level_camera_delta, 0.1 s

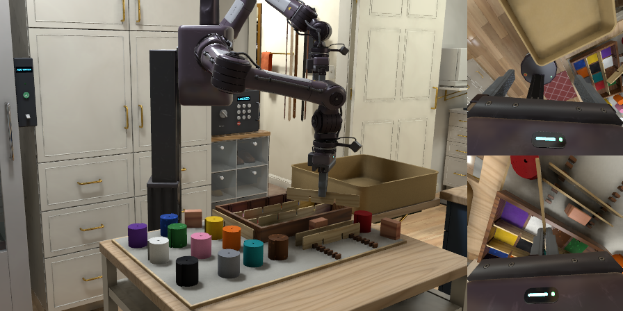R 262 407 1423, -1 100 0, -36 0 -93, 3. L 301 150 1818, 0 100 0, 2 0 -100, 110. Base. Camera 523, 0 21 98, 100 -1 0

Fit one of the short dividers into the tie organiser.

R489502540500529500497 L500500500500500500500 B500500500
